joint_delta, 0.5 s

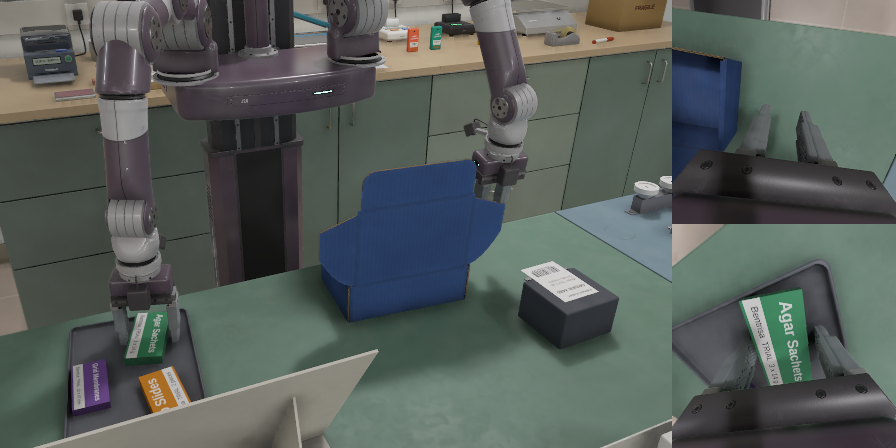R joints 26 64 25 79 0 11 -9, 417 -360 18, 1 0 -100, 30 96 0, 74. L joints 16 43 33 79 -6 34 -16, 429 308 136, -16 1 -99, 8 100 0, 34. Torso joints 821. Base. Camera 1343 -424 689, -81 36 -46, 40 92 1

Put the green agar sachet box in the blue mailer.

R500500500500499501501494 B500500500
